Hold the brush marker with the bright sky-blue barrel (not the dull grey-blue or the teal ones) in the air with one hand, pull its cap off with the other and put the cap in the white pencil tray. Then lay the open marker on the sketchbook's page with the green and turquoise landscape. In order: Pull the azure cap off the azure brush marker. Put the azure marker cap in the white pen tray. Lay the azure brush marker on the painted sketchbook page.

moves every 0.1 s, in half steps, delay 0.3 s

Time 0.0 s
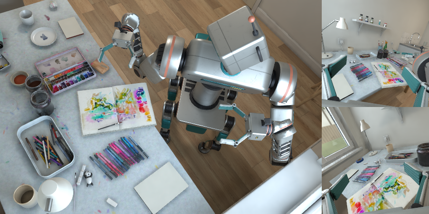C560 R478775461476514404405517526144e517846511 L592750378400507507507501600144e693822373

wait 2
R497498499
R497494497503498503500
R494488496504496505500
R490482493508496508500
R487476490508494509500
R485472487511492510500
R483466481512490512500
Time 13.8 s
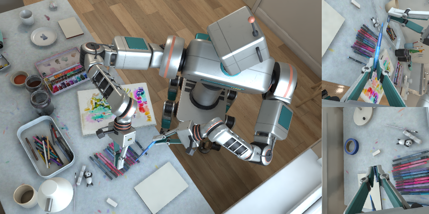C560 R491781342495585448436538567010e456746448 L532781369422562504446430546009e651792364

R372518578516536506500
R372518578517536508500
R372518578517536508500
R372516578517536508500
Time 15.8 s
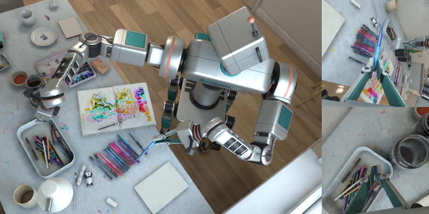C560 R400802395459591505513500599010e451757472 L532781369422562504446430546009e650792364

R498504501
R492524501
R485550500
R480568500
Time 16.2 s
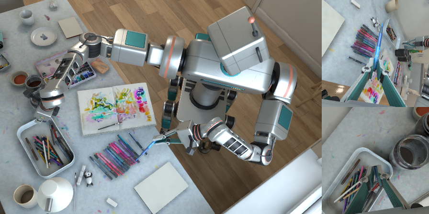C560 R400803396459591506514500599010e451757471 L532781369422562504446430546009e650792364

R482572499
R487562499
R492552501
R496544500
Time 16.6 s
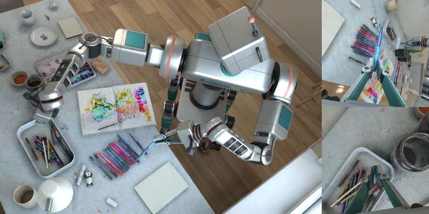C560 R398809396459591506515500599010e451758471 L532781369422562504446430546009e650792364

R498542501
R500538500
R500536500500500500510
R500524500500500500507
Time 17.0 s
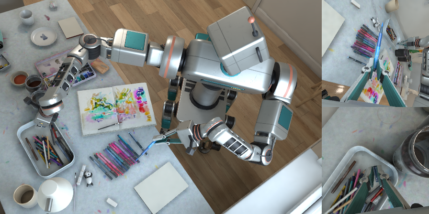C560 R396818396459591506515500599010e450760472 L532781369422562504446430546009e650792364

R500514500
hold
hold
hold
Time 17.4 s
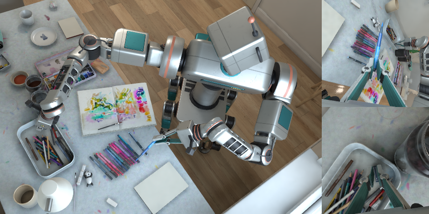C560 R396823396459591506515500599014e450761472 L532781369422562504446430546009e650792364

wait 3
R500468500
R502434499
R511396495497496499500
R525376491495490498500
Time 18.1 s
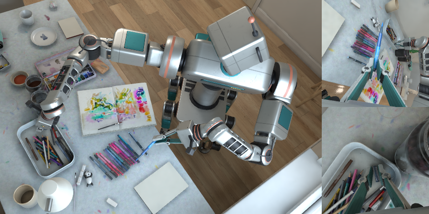C560 R396824396459591506514500599017e450761472 L532781369422562504446430546009e650792364

R546374486493482499500
R570382480492476497500
R594400474489470496500
R613418468489468494531
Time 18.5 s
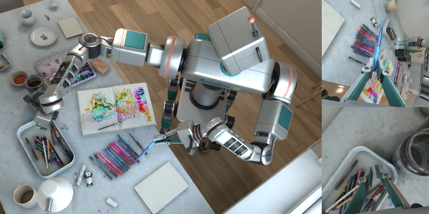C560 R398811395459591504512501599017e450759472 L532781369422562504446430546009e650792364

R626440464487468495500
R635454460487468495500e501504506 Le501500502
R640464461489468494500
R643468462488468492500
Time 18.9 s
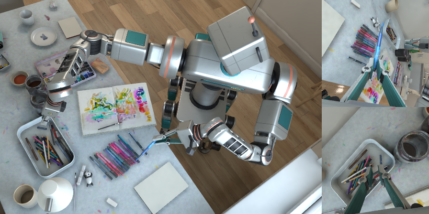C560 R411794391461592492497507600017e451757476 L532781369422562504446430546009e650792364

R642470460488468492500
R644470459488466492500
R644468459488466492500
R644468459486466493500
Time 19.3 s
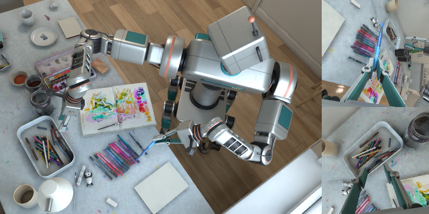C560 R432787385465592479480514597048e451757477 L532781369422562504446430546009e650792364

R644468461486468493500e502476471
R644470461486468493500e504476465
R646472460488468492500e506474458
R645472458488466492500
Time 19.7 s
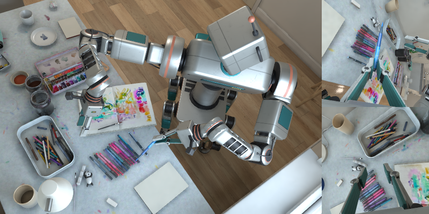C560 R454781378473591467464522591048e451754474 L532781369422562504446430546009e650792364

R645470458488466492500
R645468458486466493500
R644468461486468493500
R644470461486468493500e517468440
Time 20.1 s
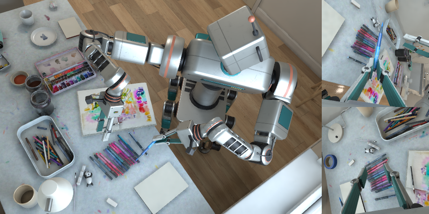C560 R477776371481588457450529581048e452750468 L532781369422563504446430546009e650792364

R633474464488470492500
R615478467490474493500
R578484479493482494500
hold
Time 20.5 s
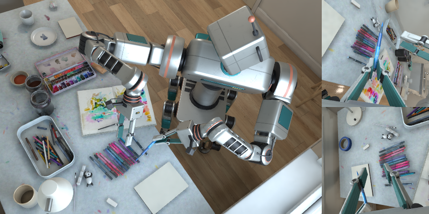C560 R499771365492585448437535569048e454743460 L532781369422562504446430546009e650792364

hold
hold
R504500498499498498500
R502500499
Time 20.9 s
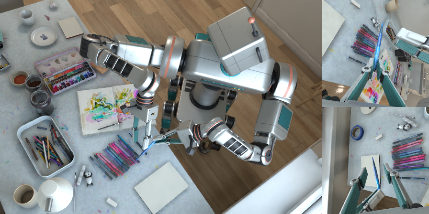C560 R514768361499583444431540560048e457740453 L532781369422562504446430546009e650792364

hold
R502504499500500500480
R507516497
R516530497
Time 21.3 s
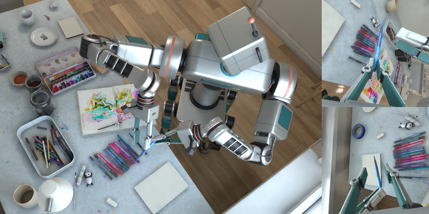C560 R515768361501583444430540559048e457740453 L532781369422562504446430546009e650792364

R520544496
R524550496
R523548497
R521542497
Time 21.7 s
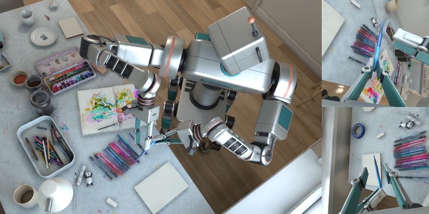C560 R516770360501583444430541559035e457740452 L532781369422562504446430546009e650792364

R514530498e499512487
hold
hold
R502502499500500500472
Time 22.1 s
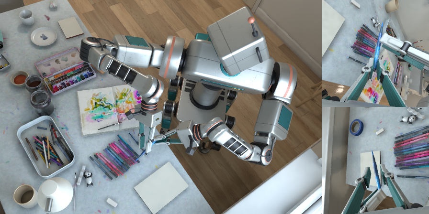C560 R519777360500583444430540559028e457741450 L532781369422562504446430546009e650792364

R500500500
hold
hold
hold
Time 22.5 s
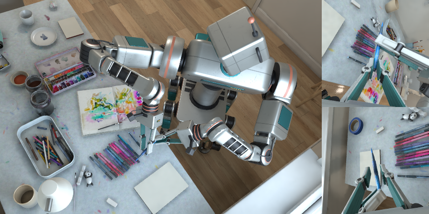C560 R520779359501583444430540559028e457743449 L532781369422562504446430546009e650792364

hold
hold
hold
L502500499500500500528
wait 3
L500500500
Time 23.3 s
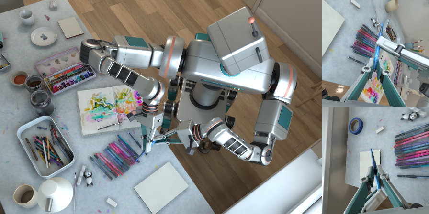C560 R520779359501583444430540559010e457743449 L532781369422562504446430546009e650792364

hold
L513490499
L539470498
R491500489 L564448496
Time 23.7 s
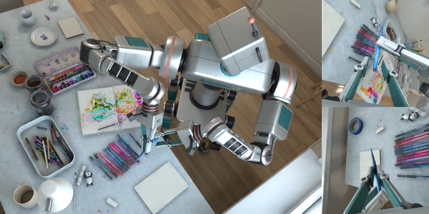C560 R520779359501583444430540559010e457743449 L533781369422562504446430546037e650792364

R474500470 L583432496
R449508472503500501500 L586432497
R425522498504498505500 L579438496
R414534538507496510500 L560452498
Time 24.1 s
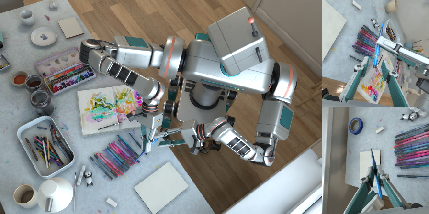C560 R520779359501583444430540559010e457743449 L537777369422562504446430546037e654790362

R411542576507494512500 L538470501
R416546598511494515500 L518486501
R419550610511494515500
R423550612513494514500
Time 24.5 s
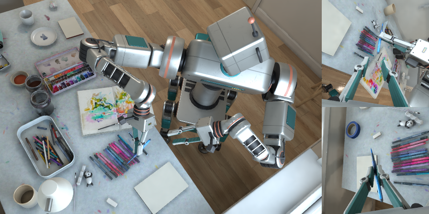C560 R510782358500584446429538559010e455746454 L550767368422562504446429546037e662785358

R423550614513492514500
R423550614514492516500
R423550614514492516500e507580615
R422552615514494516500e517580619
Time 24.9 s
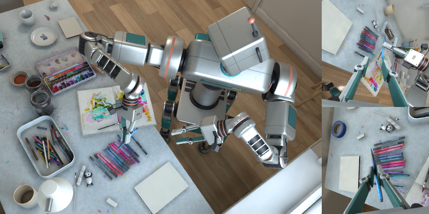C560 R497789374495586450424530558010e451755472 L552766368422562504446430546037e663784358

R422550615514494516500e528576623
R420552616512494517500e540572622
R419550614512494517500
R421550613514494516500
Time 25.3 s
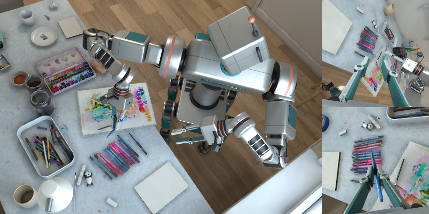C560 R485797392490589455420520556010e452769491 L552765368422562504446430547037e663783358

R421548613514494516500
R427544604513494514500
R438536588510496513500
R456526565
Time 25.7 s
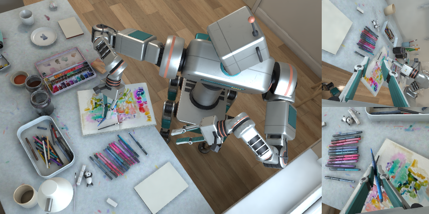C560 R472806411485590459416510554010e460781511 L552766368422562505446430546037e663784358

R475514537505498507500
hold
R496502506
hold
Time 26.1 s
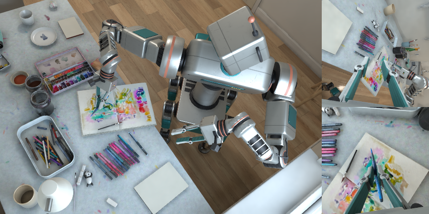C560 R462812425480591463414502551010e470786526 L552766368422562505446430546037e663784358

hold
hold
R500520500
R500536500
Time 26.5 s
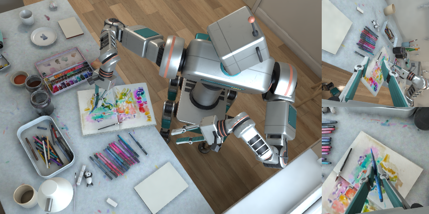C560 R461812428479591465414500551010e471787528 L552766368422562504446430546037e663784358

R500542500
R502536499
R500528500
R500524500500500500516
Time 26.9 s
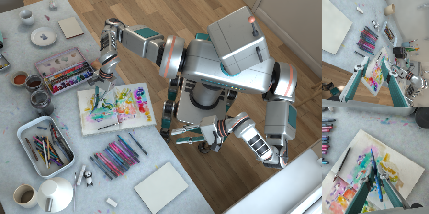C560 R461816428479591465414500551010e472787529 L552766368422562504446430546037e663783358

R500516500
hold
R500504500
hold
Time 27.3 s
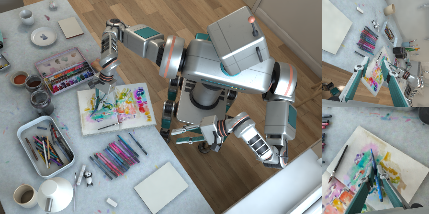C560 R461821428479591465414500551012e474789530 L552766368422562504446430546037e663783358

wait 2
R500476500
R500450500
R505422507
R511406515
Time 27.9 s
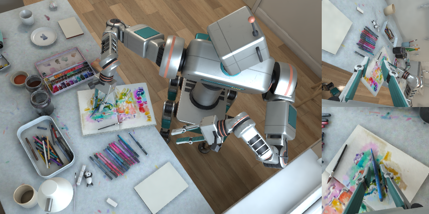C560 R461821428479591465414500551026e474789530 L552766368422562504446430546037e663783358

R516396526
R519396533
R522404534
R520420531
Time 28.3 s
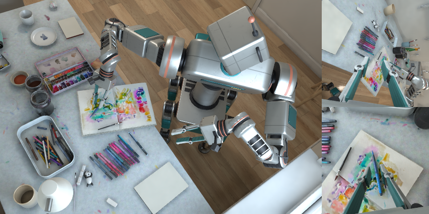C560 R461813428479591465414500551026e472786529 L552766368422562504446430546037e663784358

R514446522
hold
hold
hold
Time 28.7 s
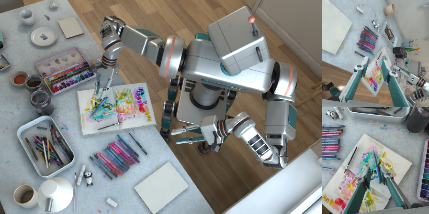C560 R464796434478591464414500551026e470782527 L552766368422562504446430546037e663784358

hold
hold
hold
hold
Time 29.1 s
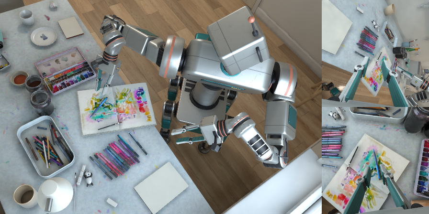C560 R465792435479591465414500551026e469780527 L552766368422562504446430546037e663784358

hold
hold
hold
hold
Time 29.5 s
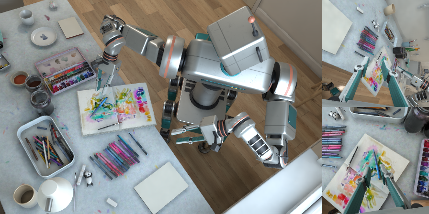C560 R465792435479591465414500551026e469780527 L552766368422562504446430546037e663783358

hold
hold
hold
hold
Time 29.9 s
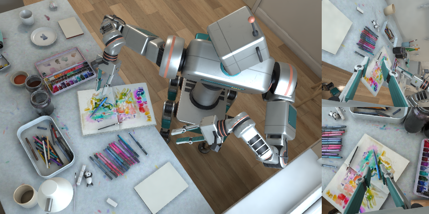C560 R465792435479591465414500551026e469780527 L552766368422562504446430546037e663783358

done
